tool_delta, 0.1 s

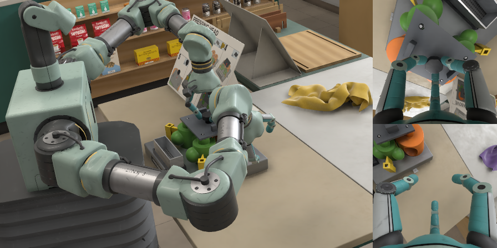R 87 740 1235, 23 77 59, 83 16 -53, 77, tips 0 -46 147, 41 24 147, -40 23 147. L -28 794 1502, 0 100 0, -100 0 6, 33, tips 0 23 146, 22 -14 146, -22 -11 146. Base. Camera 950, -6 48 88, 99 12 0

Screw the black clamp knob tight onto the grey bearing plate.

R500500500500500500501i500500500m500500500 L498499499500500498485t500491496i487507494m515505494 B500500500
